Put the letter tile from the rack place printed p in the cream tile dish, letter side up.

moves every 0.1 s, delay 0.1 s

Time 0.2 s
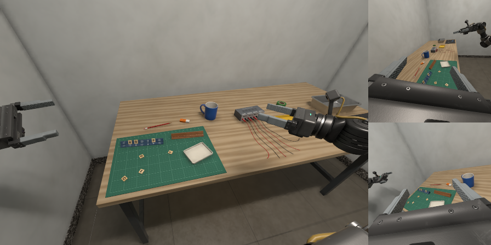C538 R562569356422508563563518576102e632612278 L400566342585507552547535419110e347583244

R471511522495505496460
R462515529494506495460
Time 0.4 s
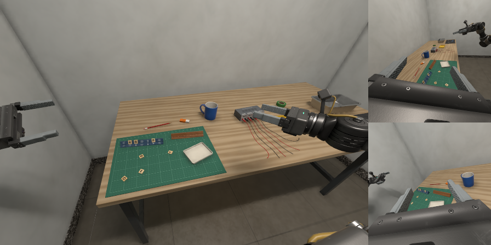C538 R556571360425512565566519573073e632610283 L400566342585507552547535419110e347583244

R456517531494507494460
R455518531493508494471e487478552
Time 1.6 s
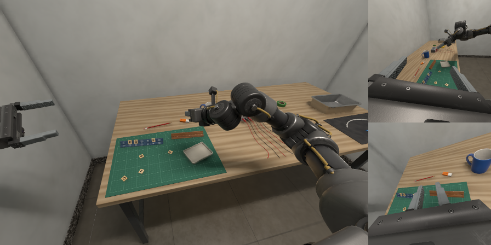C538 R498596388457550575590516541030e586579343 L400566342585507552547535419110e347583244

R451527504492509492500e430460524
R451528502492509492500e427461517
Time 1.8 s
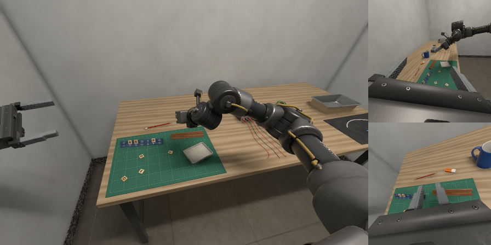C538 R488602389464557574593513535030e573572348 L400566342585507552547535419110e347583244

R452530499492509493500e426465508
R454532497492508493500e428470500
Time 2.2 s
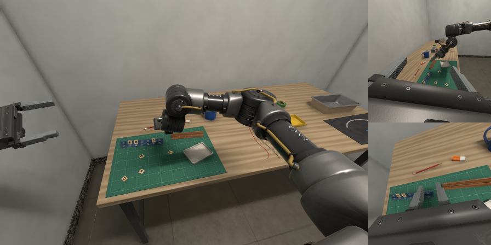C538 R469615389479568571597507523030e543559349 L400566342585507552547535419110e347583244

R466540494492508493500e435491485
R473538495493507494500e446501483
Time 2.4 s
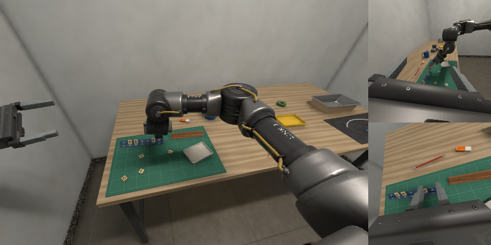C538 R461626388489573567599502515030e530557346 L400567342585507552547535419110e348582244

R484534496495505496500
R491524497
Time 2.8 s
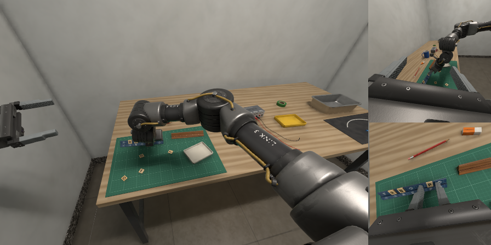C538 R457633387493576565599500511030e520561342 L400566342585507552547535419110e347582244

R499503498
hold
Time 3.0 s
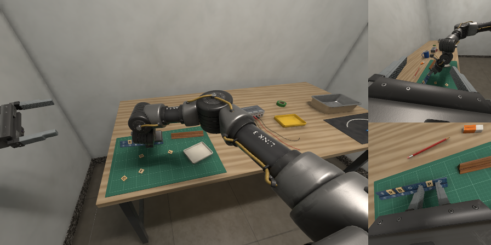C538 R457634387493576565599500512030e520562342 L400566342585507552547535419110e347582244

hold
hold
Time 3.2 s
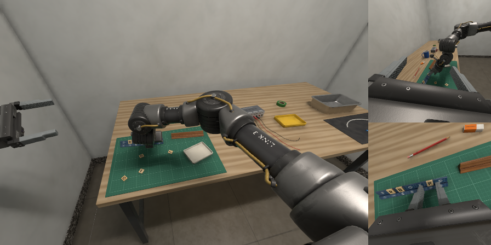C538 R457634387493576565599500512030e520562342 L400566342585507552547535419110e347582244

R500500501
R500505504
R499511507500500501500
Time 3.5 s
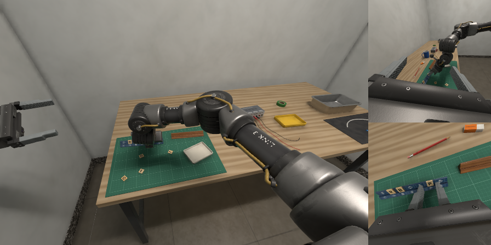C538 R457635387493576565599500512030e520562342 L400566342585507552547535419110e347582244

R499512508
R500508507
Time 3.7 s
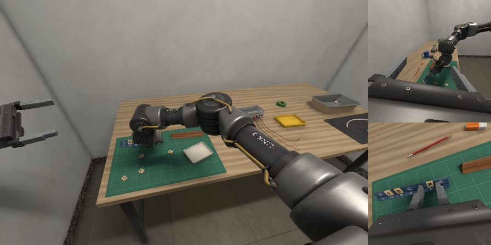C538 R457638389492576565599500512030e520564342 L400566342585507552547535419110e347582244

R500504504
hold
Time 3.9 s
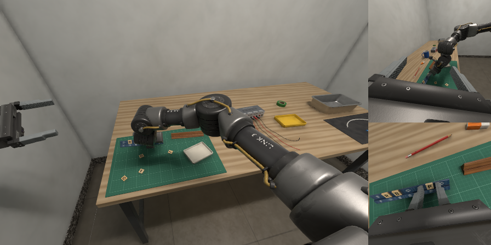C538 R457639390492576565599501512030e520564342 L400566342585507552547535419110e347582244

hold
R500500500
R501500500500500500483
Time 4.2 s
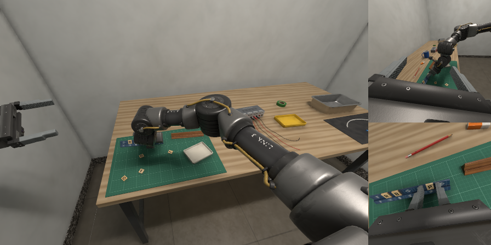C538 R457639390492576565599501512030e520565342 L400566342585507552547535419110e347582244

hold
R500500500
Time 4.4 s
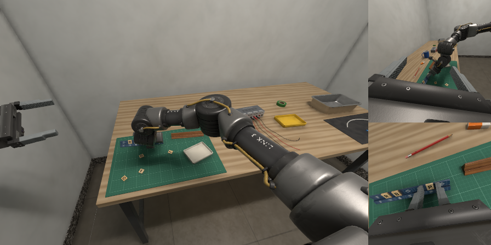C538 R457639390492576565599501512021e520565342 L400566342585507552547535419110e347582244

hold
hold
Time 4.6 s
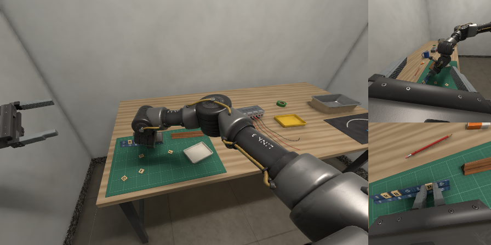C538 R457639390492576565599500512017e520565342 L400566342585507552547535419110e347582244

hold
R501491500497500500500
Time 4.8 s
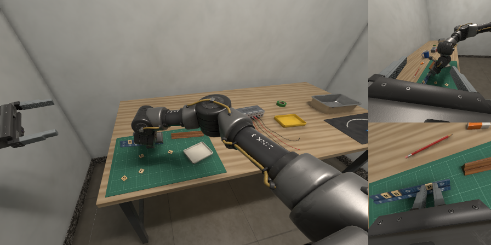C538 R457639390492576565599500512017e520565342 L400566342585507552547535419110e347582244

R503481499493500499500
R511472496488500498500
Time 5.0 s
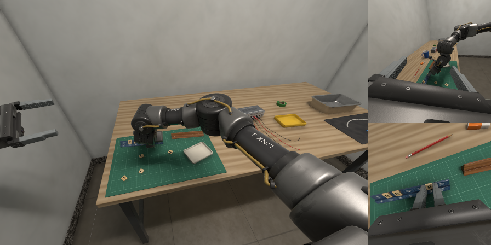C538 R457635390492578562599501512017e520562342 L400566342585507552547535419110e347582244

R521470493484500498500e515465506
R532475490481500498500e523461508
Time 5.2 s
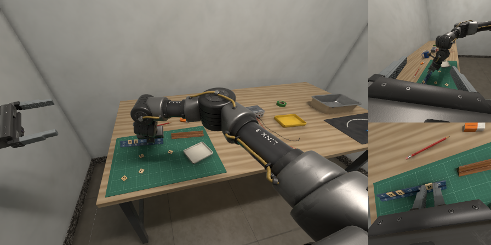C538 R461630388493584553599500512017e523556343 L400566342585507552547535419110e348582244

R538483488480500497500e527465507
R542490486480500497500e529470506
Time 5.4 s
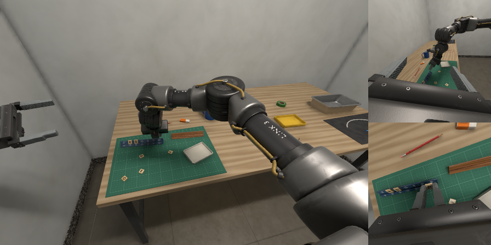C538 R468626386495591541599500512017e529549345 L400566342585507552547535419110e347583244

R542495486480500497500e529473504
R542498485480500497500e528477503
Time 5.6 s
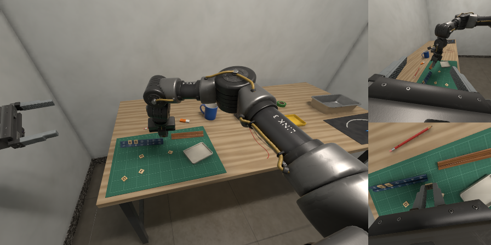C538 R477625383496596529599500512017e535543346 L400566342585507552547535419110e347583244

R542499485480500498500e525482503
R543502485480500498500e524486502
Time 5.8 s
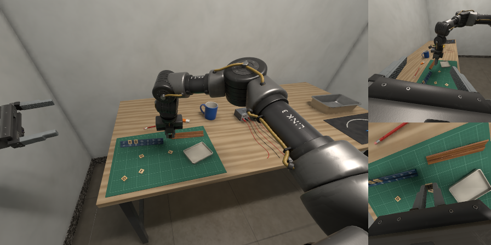C538 R487625380498599512599500512017e540540347 L400566342585507552547535419110e348583244

R543505486480500497500e520490501
R542508486480500497500e516495501
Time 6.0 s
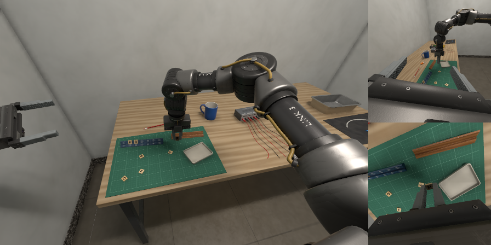C538 R494625377500600502599500512017e544537347 L400566342585507552547535419110e347583244

R541510487480500497500
R539515487481500498500
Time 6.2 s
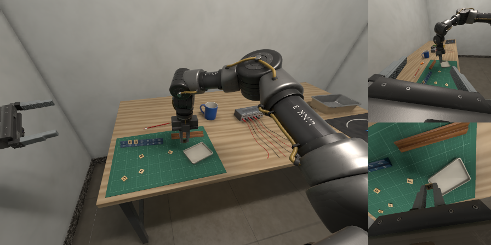C538 R502627375502599488599500512017e547537347 L400566342585507552547535419110e347583244

R536519488481500498500
R526520491484500498500
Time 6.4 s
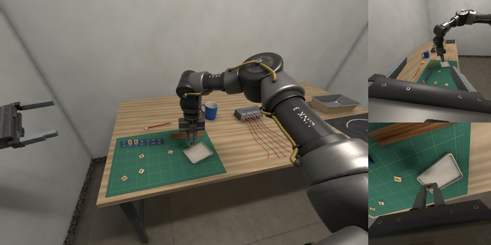C538 R509631372503597475599500512017e549541348 L400566342585507552547535419110e347583244

R514518495489500498500
R505512498
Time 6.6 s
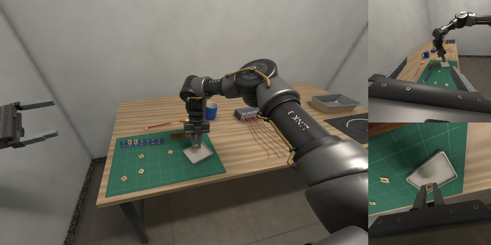C538 R513635371504594467599500512017e546545348 L400566342585507552547535419110e347583244

R501505499498500499500
hold
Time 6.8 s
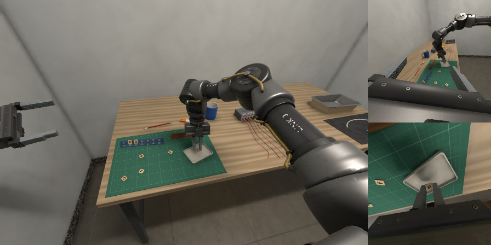C538 R513636371504594465599500512017e545546348 L400566342585507552547535419110e348583244

hold
hold
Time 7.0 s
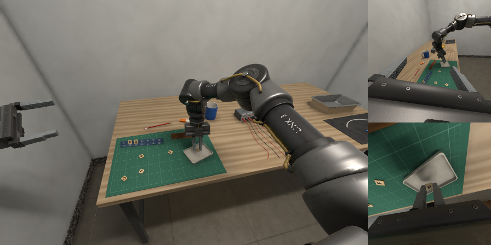C538 R513636371505593465599500512017e544546348 L400566342585507552547535419110e347583244

R500506499499499500500
R501513498
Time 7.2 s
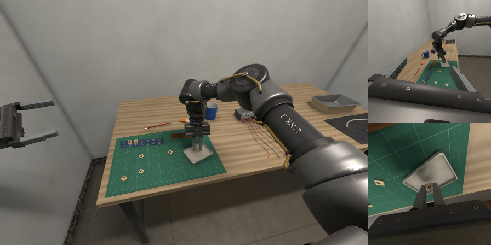C538 R513637371505593464599500512017e544547348 L400566342585507552547535419110e347583244

R501515498499500500500
R501511500
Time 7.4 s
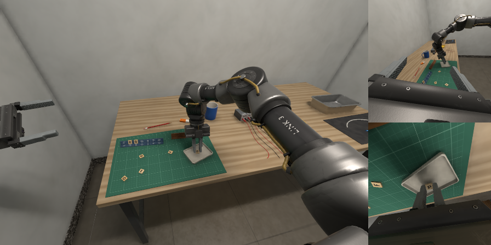C538 R513640370505593464599500513017e544549349 L400566342585507552547535419110e348583244

R500506500
R500504500
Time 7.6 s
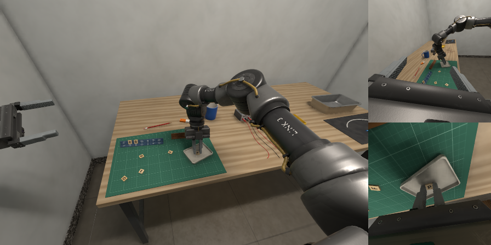C538 R513642370505593463599500512017e543550349 L400566342585507552547535419110e347583244

hold
hold
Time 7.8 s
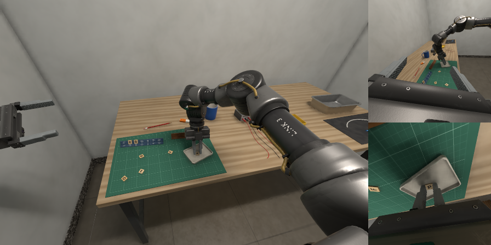C538 R513642371505593464599500512017e543550349 L400566342585507552547535419110e347583244

hold
R500500500500500500513
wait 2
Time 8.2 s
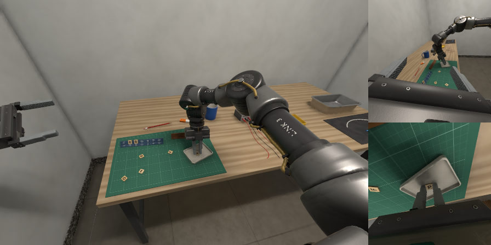C538 R513642371505593464599500512022e543550349 L400566342585507552547535419110e347583244

hold
R500495499
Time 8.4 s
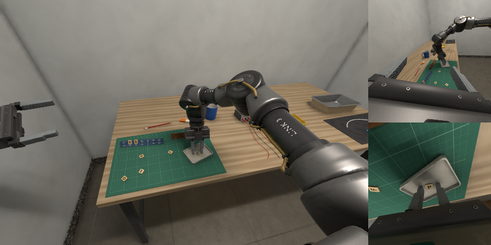C538 R513642371505593464599500512030e543550349 L400566342585507552547535419110e347583244

R500485499
R500470497
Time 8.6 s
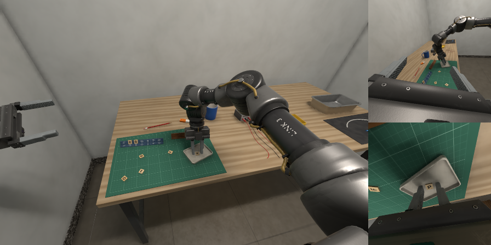C538 R513641370505593464599500512030e544549349 L400566342585507552547535419110e347583244

R499455493e508462496
R499450488e510456494
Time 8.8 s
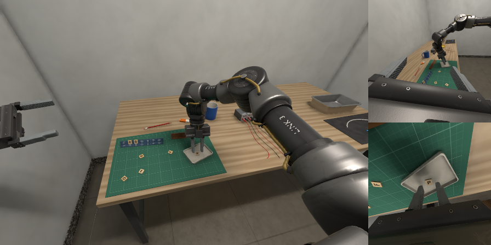C538 R513631369505593464599500512030e546542348 L400566342585507552547535419110e347583244

R499456484e512461493
R500471486
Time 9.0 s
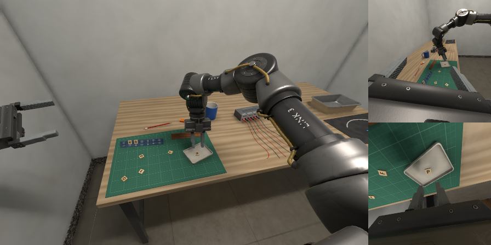C538 R513624367505593464599500512030e549534347 L400566342585507552547535419110e348583244

R500486493
hold
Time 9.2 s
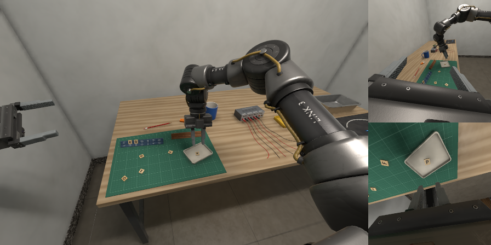C538 R513618365505593464599500512030e550530346 L400566342585507552547535419110e347583244

hold
hold
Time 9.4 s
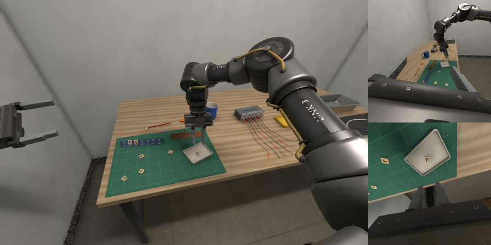C538 R513618364505593464599500512030e550530346 L400566342585507552547535419110e347583244

hold
hold
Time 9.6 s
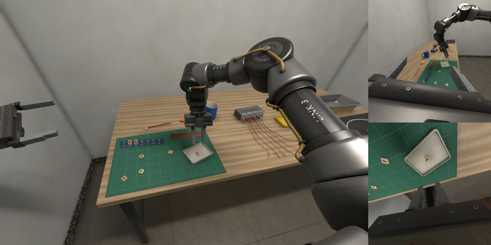C538 R513618364505593464599500512030e550531346 L400566342585507552547535419110e347583244

hold
hold
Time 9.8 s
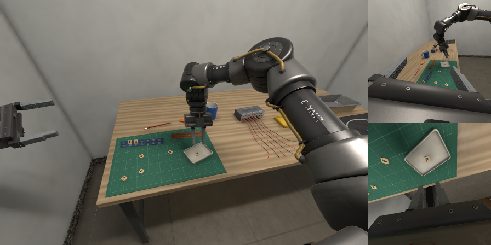C538 R513618364505593464599500512030e550531346 L400566342585507552547535419110e347583244

hold
hold
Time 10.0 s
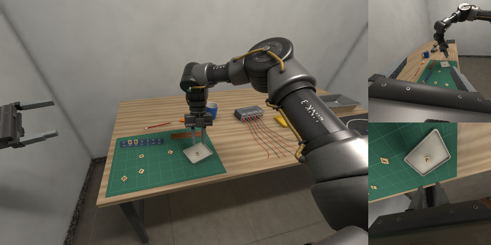C538 R513618364505593464599500512030e550531346 L400566342585507552547535419110e347583244

hold
hold
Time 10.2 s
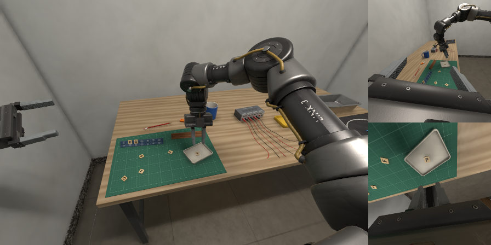C538 R513618364505593464599500512030e550531346 L400566342585507552547535419110e347583244

hold
hold
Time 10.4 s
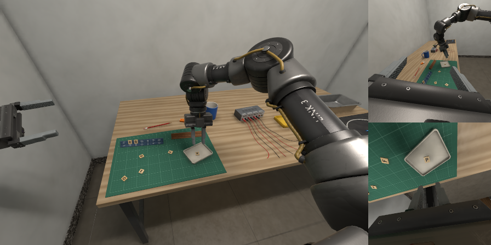C538 R513618364505593464599500512030e550531346 L400566342585507552547535419110e347583244

done
